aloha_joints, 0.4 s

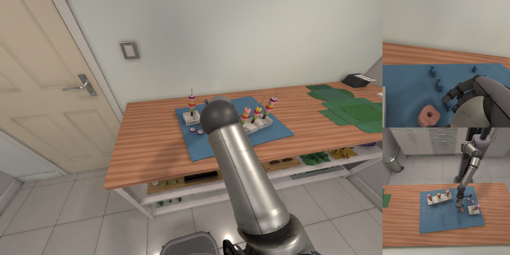R joints 116 -9 -35 75 100 -23 -30, 682 -273 53, 35 36 -87, 71 -70 0, 27, tips 12 12 104, 13 66 106, 5 37 62, -8 34 55. Torso joints 732. Base. Camera 130 -20 546, 68 -16 -72, -23 -97 0
[2.026, -0.152, -0.617, 1.307, 1.740, -0.404, -0.517, 0.33, 0.012, 0.012, 0.104, 0.013, 0.066, 0.106, 0.005, 0.037, 0.062, -0.008, 0.034, 0.055, 0.732, 0.000, 0.000, 0.000]

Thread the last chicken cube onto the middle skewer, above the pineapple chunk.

[1.974, -0.143, -0.590, 1.268, 1.816, -0.372, -0.588, 0.28, 0.012, 0.017, 0.104, 0.012, 0.062, 0.106, 0.005, 0.037, 0.062, -0.008, 0.034, 0.055, 0.732, 0.000, 0.000, 0.000]
